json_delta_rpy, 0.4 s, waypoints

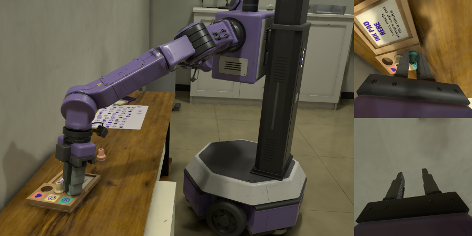R 533 -257 144, 89 45 0, -45 89 -1, 44. L 221 828 37, 4 17 -98, -97 25 0, 22. Base. Camera -344 1401 502, 42 -84 -34, -89 -45 3

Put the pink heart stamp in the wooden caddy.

{"right": {"position": {"x": 0.0, "y": 0.1, "z": 0.2}, "rotation": {"roll": -0.1, "pitch": 0.0, "yaw": 0.0}}, "left": {"position": {"x": 0.5, "y": -0.9, "z": 16.0}}}
